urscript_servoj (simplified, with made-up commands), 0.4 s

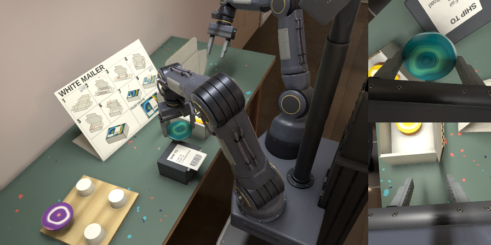R joints 11 20 -20 76 21 92 62, 448 -340 160, 3 59 -81, 100 -5 0, 57. L joints -30 19 -3 103 -18 69 -4, 391 88 111, -1 1 -100, 64 77 0, 92. Torso joints 357. Base. Camera -66 727 872, 41 -61 -68, -87 -49 -9
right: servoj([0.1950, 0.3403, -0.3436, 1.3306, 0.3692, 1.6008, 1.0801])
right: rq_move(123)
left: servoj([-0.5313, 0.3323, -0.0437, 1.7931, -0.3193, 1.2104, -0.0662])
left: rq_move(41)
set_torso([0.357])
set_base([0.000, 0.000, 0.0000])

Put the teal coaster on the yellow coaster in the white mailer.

right: servoj([0.1949, 0.3395, -0.3434, 1.3288, 0.3696, 1.6036, 1.0810])
left: servoj([-0.6960, 0.5290, -0.0201, 1.6281, -0.2777, 1.2256, 0.1048])
left: rq_move(53)
set_torso([0.356])
